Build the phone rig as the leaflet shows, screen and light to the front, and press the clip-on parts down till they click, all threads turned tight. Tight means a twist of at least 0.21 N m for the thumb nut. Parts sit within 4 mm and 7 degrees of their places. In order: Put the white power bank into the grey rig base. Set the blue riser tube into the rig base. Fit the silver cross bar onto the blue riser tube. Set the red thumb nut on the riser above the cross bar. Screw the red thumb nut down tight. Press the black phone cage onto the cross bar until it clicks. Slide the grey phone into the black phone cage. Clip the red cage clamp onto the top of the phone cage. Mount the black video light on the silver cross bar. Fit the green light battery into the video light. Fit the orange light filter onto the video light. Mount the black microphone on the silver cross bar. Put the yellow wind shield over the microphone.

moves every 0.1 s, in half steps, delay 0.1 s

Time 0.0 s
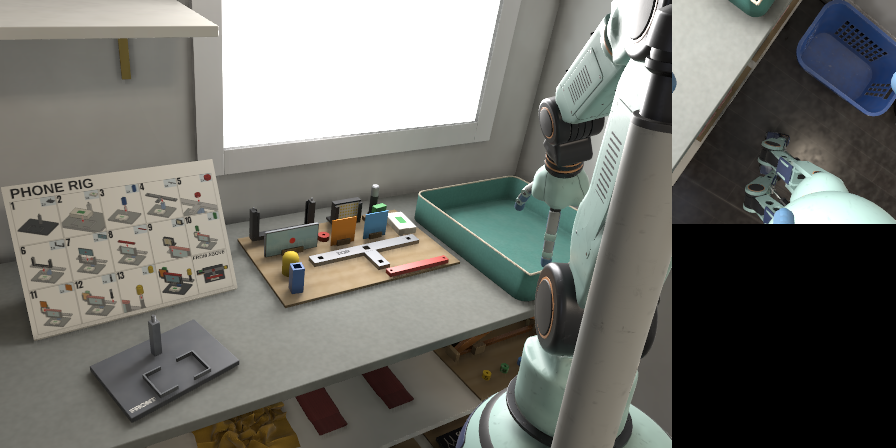C529 R610621476526591531558511419142t500418647i571541647m429541647e582514385

hold
B502499495
B507496484
B514492468
B521489454
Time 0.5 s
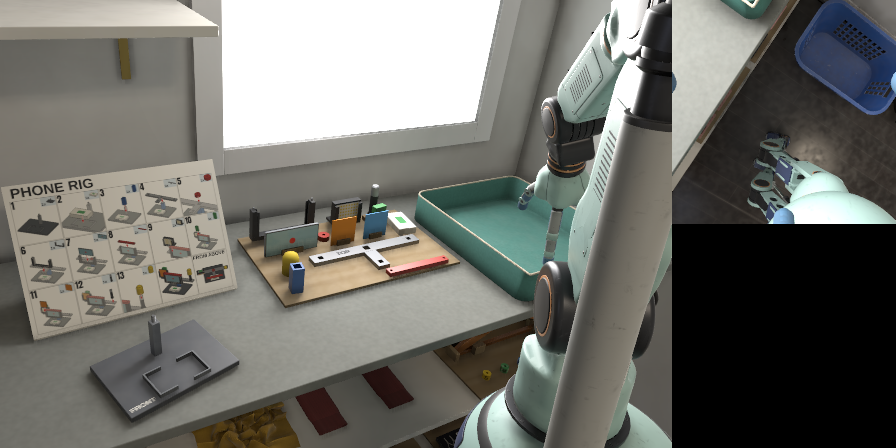C529 R612621477527591530555511418142t500418647i571541647m429541647e581514386

B526486442
B529483435
B530482431
B529483433
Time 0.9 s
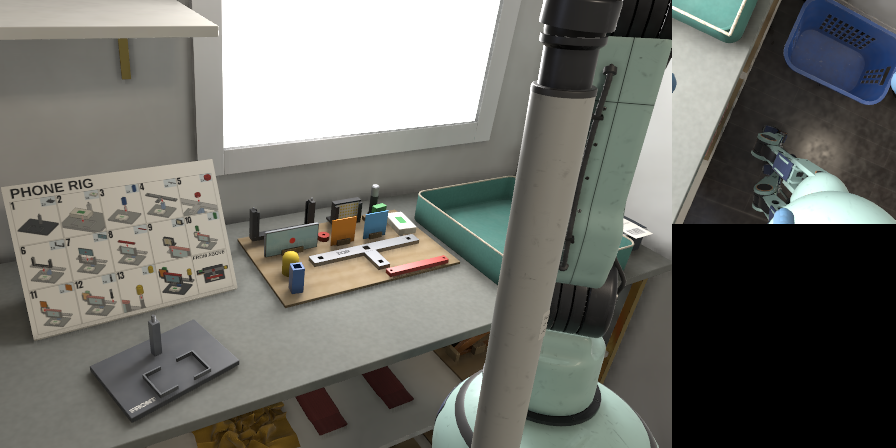C529 R623621485533591524537511408142t500418647i571541647m429541647e573514403

B528484436
B524486445
B518489458
B512493473
